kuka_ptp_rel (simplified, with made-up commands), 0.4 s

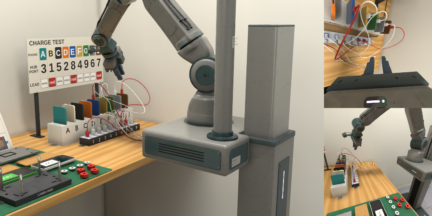R joints -18 34 -29 99 -33 42 -2, 612 -170 274, 14 -62 -77, 29 -72 63, 21. Torso joints 587. Base. Camera -658 1197 503, 59 -78 -20, -79 -61 0

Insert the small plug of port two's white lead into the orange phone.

PTP_REL {A1 -2.90, A2 -1.88, A3 -12.18, A4 11.43, A5 5.17, A6 -11.54, A7 23.42}
